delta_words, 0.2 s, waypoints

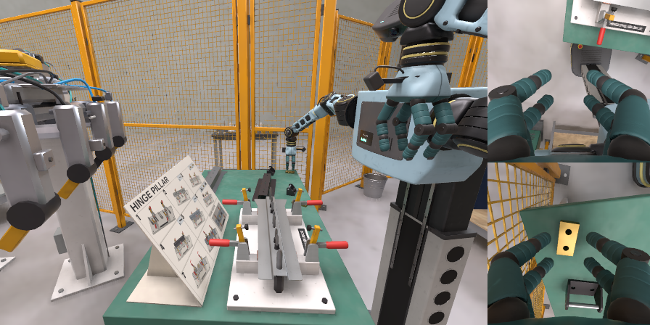R 286 442 1354, -1 100 0, -16 0 -99, 41, tips 19 -29 131, 19 29 131, -19 28 131, -19 -28 131. L 288 96 390, 0 100 0, -7 0 100, 41, tips 19 29 131, 19 -28 131, -19 -28 131, -19 28 131. Base. Camera 487, -1 29 96, 100 2 0

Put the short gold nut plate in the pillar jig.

R right 1 away 2 cw 8 open 1t500500500m500500500r500500500 L right 0 tipaway 0 open 1t500500500i500500500m500500500r500500500 B500500500
